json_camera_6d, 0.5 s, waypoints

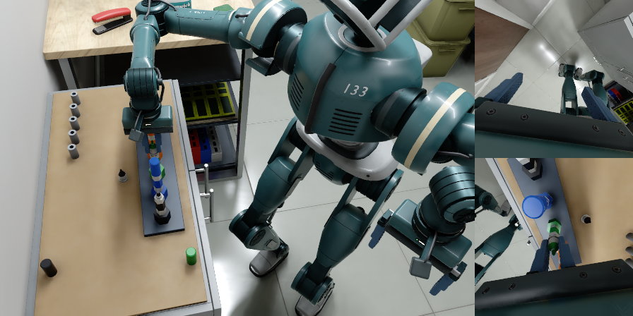R -210 -27 1053, -4 63 77, -99 6 -10, 18. L 288 182 727, -4 64 77, -71 -56 43, 110. Base. Camera 939, 4 -64 -77
{"right": {"position": [-0.210, -0.027, 1.053], "rotation": [0.107, 0.771, -0.627, -0.994, 0.058, -0.098], "gripper": 0.018}, "left": {"position": [0.288, 0.182, 0.727], "rotation": [-0.700, 0.530, -0.479, -0.713, -0.557, 0.425], "gripper": 0.110}, "base": [0.000, 0.000, 0.000]}

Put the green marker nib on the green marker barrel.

{"right": {"position": [-0.209, -0.026, 1.054], "rotation": [-0.860, 0.368, -0.353, -0.508, -0.672, 0.539], "gripper": 0.000}, "left": {"position": [0.288, 0.182, 0.727], "rotation": [-0.700, 0.530, -0.479, -0.713, -0.558, 0.425], "gripper": 0.110}, "base": [0.000, 0.000, 0.000]}
